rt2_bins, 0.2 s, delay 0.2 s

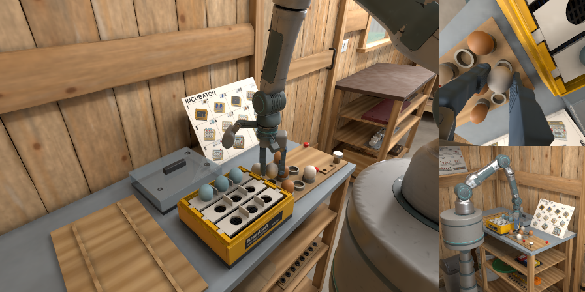R 504 55 914, 0 0 -100, 52 86 0, 41. Base. Camera -115 449 1420, 82 -30 -49, -37 -93 -5

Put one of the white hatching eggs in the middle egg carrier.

0 116 155 144 128 128 114 147 128 128 128
